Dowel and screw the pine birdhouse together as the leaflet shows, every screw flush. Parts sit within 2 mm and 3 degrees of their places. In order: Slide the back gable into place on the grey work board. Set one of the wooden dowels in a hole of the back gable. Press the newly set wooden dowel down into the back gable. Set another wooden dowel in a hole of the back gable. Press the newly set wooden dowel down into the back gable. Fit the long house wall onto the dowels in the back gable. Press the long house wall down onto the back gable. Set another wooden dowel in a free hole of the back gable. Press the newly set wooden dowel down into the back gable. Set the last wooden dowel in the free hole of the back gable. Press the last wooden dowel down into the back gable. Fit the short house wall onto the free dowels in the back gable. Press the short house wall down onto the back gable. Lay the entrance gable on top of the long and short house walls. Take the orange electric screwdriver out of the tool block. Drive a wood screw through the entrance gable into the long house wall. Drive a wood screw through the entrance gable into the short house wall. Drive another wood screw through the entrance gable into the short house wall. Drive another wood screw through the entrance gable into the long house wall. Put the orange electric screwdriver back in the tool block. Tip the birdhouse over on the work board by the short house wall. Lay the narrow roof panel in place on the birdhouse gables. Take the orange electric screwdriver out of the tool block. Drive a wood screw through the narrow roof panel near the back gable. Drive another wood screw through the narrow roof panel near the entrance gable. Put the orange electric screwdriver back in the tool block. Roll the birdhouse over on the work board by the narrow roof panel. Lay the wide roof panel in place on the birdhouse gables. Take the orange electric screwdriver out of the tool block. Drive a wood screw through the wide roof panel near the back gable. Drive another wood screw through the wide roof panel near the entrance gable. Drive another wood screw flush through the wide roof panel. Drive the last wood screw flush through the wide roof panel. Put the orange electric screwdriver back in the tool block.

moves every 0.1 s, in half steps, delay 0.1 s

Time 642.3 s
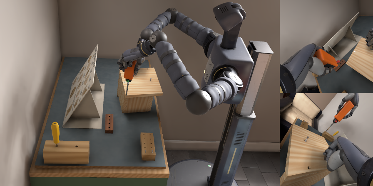C534 R515722629481594472475468409000t521544580i517551625m507543574r490540566l478539559e565679736 L509686577495599513596508473036t515480624i524429625m507429625r490458556l478458551e571674500

L568470584506530502500
L568470584505532504500e485476521
L568470584505532504500e482472524
L564474579504528501500
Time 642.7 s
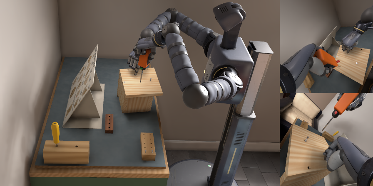C534 R515722629481594472475468409000t521544580i517551625m507543574r490540566l478539559e565679736 L525679596496598518586512451036t515480624i524429625m507429625r490458556l478458551e568670504

L559480572504526501500t504466488i497518495r500499500
L537502551504518501500
L512528528
L497530510501502498500
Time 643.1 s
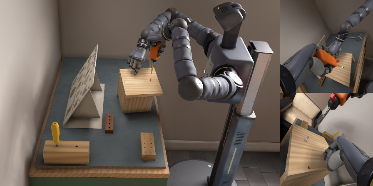C534 R516722629481594472475468409000t521544580i517552626m507543574r490540566l478539559e565679736 L537678610498598521577515439035t515479624i523428625m506429625r490457556l478458551e564666510

hold
L496500499500500500500
hold
hold
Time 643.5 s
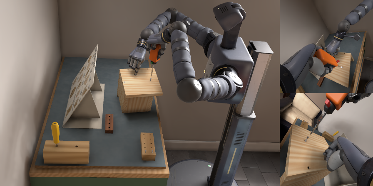C534 R515722629481594472475468409000t521544580i517551625m507543574r490540566l478539559e565679736 L537681610498598521577515438035t515479624i523428625m506429625r490457556l478458551e563667510

hold
Ri500501500
L494500501
hold
L496500499
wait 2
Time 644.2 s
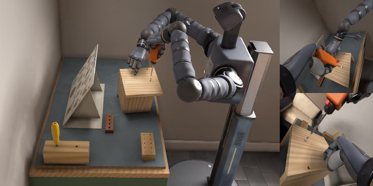C534 R515722629481594472475468409000t521544580i517551625m507543574r490540566l478539559e565679736 L536681610498598521577515438035t515479624i523428625m506429625r490457556l478458551e563667510

hold
L499504504
L501510506
L499512504
L496512502
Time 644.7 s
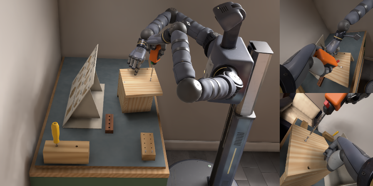C534 R515722629481594472475468409000t521544580i517551625m507543574r490540566l478539559e565679736 L537682610498598521577515438035t515479624i523428625m506429625r490457556l478458551e563668510

L496510502
L496508502
L496508502
L496508502
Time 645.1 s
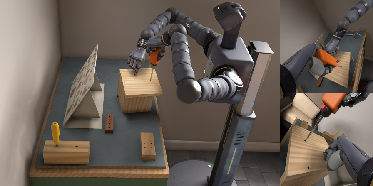C534 R515722629481594472475468409000t521544580i517551625m507543574r490540566l478539559e565679736 L537684611498598521577515438035t515479624i523428625m506429625r490457556l478458551e563669509

L498508503
hold
hold
Lt502466489
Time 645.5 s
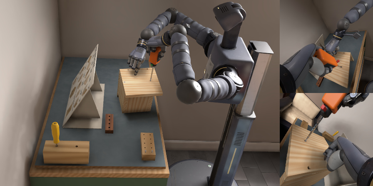C534 R515722629481594472475468409000t521544580i517551625m507543574r490540566l478539559e565679736 L537685611498598521577515438035t515479624i523428625m506429625r490457556l478458551e563669509

hold
hold
L496506502
hold
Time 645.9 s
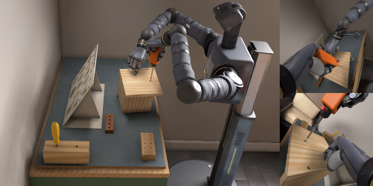C534 R515722629481594472475468409000t521544580i517551625m507543574r490540566l478539559e565679736 L537684611498598521577515438035t516479624i523428625m506429625r490457556l478458551e563669509

hold
hold
hold
hold
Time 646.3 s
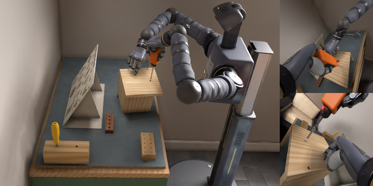C534 R515722629481594472475468409000t521544580i517551625m507543574r490540566l478539559e565679736 L537685611497598522577516438035t516479624i523428625m506429625r490457556l478458551e563669509

hold
hold
hold
hold
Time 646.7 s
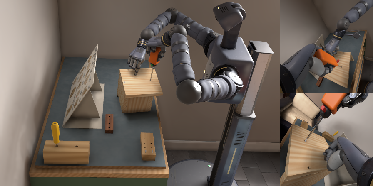C534 R515722629481594472475468409000t521544580i517551625m507543574r490540566l478539559e565679736 L537685611497598522577516438035t516479624i523428625m506429625r490457556l478458551e563669509

hold
hold
hold
hold
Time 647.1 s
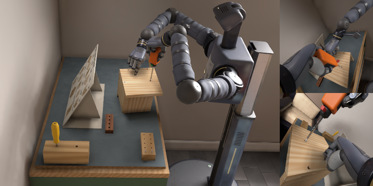C534 R515722629481594472475468409000t521544580i517551625m507543574r490540566l478539559e565679736 L537685611497598522577516438035t516479624i523428625m506429625r490457556l478458551e563669509

Lt500466489i499519495
hold
hold
Ri500501500
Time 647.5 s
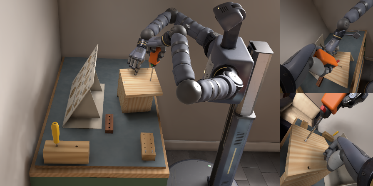C534 R515722629481594472475468409000t521544580i517551625m507543574r490540566l478539559e565679736 L537685611498598522577516438035t515479624i524429625m506429625r490457556l478458551e563669509

hold
hold
hold
hold
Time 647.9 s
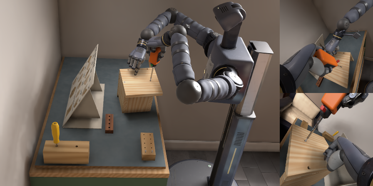C534 R515722629481594472475468409000t521544580i517551625m507543574r490540566l478539559e565679736 L537685611498598522577516438035t515480624i524429625m506429625r490457556l478458551e563669509

hold
L496506502
L496510502
L496516505
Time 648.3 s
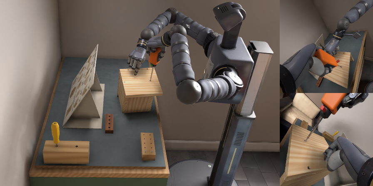C534 R515722629481594472475468409000t521544580i517551625m507543574r490540566l478539559e565679736 L537685611497598522577516438035t514480624i524429625m506429625r490457556l478458551e563669509

L496522505
L495526506
L495530506t504466488i498518495
L494532508
